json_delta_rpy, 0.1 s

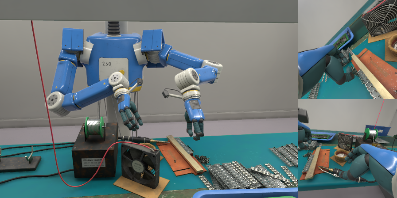R 548 134 73, 32 55 -77, 93 -33 15, 42, tips 15 18 124, 21 75 125, 4 75 125. L 666 330 76, 12 3 -99, -97 -20 -12, 8, tips 17 -31 106, 18 -64 108, 6 -44 74. Base. Camera 1410 141 503, -94 4 -35, 4 100 2

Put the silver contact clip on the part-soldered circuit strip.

{"right": {"position": {"x": 0.0, "y": -0.6, "z": -3.3}}, "left": {"position": {"x": 2.6, "y": -2.8, "z": -4.3}, "grip": 0.09}}
